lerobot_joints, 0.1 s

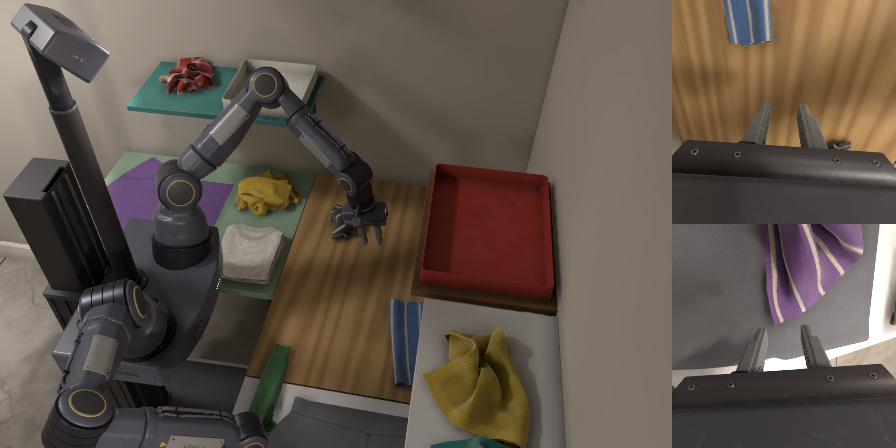R joints 67 53 50 105 -91 63 40, 392 -452 826, -3 -23 -97, -15 -96 24, 38. L joints 28 45 33 91 -58 49 -61, 559 257 931, 21 -1 -98, -98 6 -21, 31. Torso joints 565. Base. Camera 681 -927 2154, -13 70 -70, 99 16 -2
{"right_j1.pos": 67.4, "right_j2.pos": 53.1, "right_j3.pos": 49.8, "right_j4.pos": 104.7, "right_j5.pos": -90.8, "right_j6.pos": 63.3, "right_j7.pos": 40.2, "right_grip.pos": 35, "left_j1.pos": 27.7, "left_j2.pos": 44.6, "left_j3.pos": 33.1, "left_j4.pos": 91.4, "left_j5.pos": -58.1, "left_j6.pos": 49.4, "left_j7.pos": -61.3, "left_grip.pos": 28, "t1.pos": 564.9, "forward.pos": 0.0, "left.pos": 0.0, "turn_left.pos": 0.0}

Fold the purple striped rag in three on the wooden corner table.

{"right_j1.pos": 62.1, "right_j2.pos": 55.2, "right_j3.pos": 46.1, "right_j4.pos": 106.4, "right_j5.pos": -98.8, "right_j6.pos": 67.5, "right_j7.pos": 48.4, "right_grip.pos": 31, "left_j1.pos": 27.7, "left_j2.pos": 44.5, "left_j3.pos": 33.2, "left_j4.pos": 91.4, "left_j5.pos": -58.0, "left_j6.pos": 49.4, "left_j7.pos": -61.3, "left_grip.pos": 28, "t1.pos": 564.2, "forward.pos": 0.2, "left.pos": 0.0, "turn_left.pos": 0.0}
